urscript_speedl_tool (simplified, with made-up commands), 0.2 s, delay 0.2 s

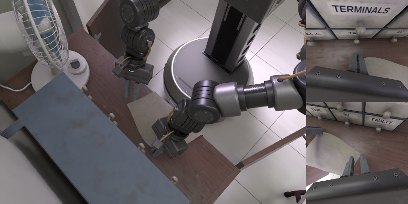R -84 786 378, -15 88 -44, -95 0 33, 18. L -5 826 197, -44 86 -25, -49 0 87, 4. Camera 1642, -1 91 41, 100 2 0

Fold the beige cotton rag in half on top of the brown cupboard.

right: speedl(in_tool([0.007, 0.009, 0.017, -0.27, 0.00, 0.51]), a=5)
right: rq_move(213)
left: speedl(in_tool([0.000, 0.000, 0.000, 0.00, 0.00, 0.00]), a=5)
left: rq_move(244)
